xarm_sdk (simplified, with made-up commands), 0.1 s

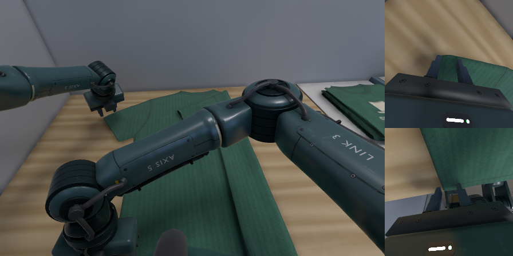R 203 127 36, -25 -1 -97, 3 -100 0, 36. L 705 255 39, 42 27 -87, 53 -85 0, 37. Base. Head -5 42. Camera 113 -8 462, 74 -7 -67, -9 -100 0
right.set_servo_cartesian([202.9, 127.1, 36.2, -179.9, 14.4, 1.7])
right.set_gripper_position(276)
left.set_servo_cartesian([704.7, 255.5, 39.1, -179.7, -29.8, 32.0])
left.set_gripper_position(286)
base.move(0.0, 0.0, 0.0)
head.move(-5.1, 42.0)

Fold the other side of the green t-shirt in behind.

right.set_servo_cartesian([201.9, 126.7, 28.2, -179.8, 14.4, 1.7])
left.set_servo_cartesian([703.7, 255.6, 30.1, -179.7, -29.8, 32.0])
